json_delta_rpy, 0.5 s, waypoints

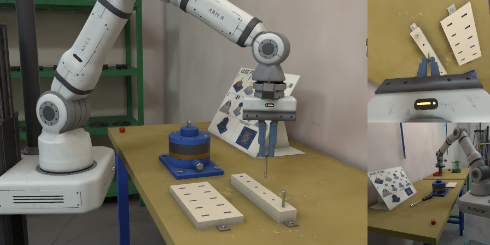R 566 -235 133, 0 0 -100, -98 18 0, 9. Base. Camera 352 -1056 368, 3 98 -20, 100 -3 0

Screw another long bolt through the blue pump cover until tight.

{"arm": {"position": {"x": -108.2, "y": 147.8, "z": 47.1}, "rotation": {"roll": 0.3, "pitch": 0.0, "yaw": 25.7}, "grip": 0.00}}
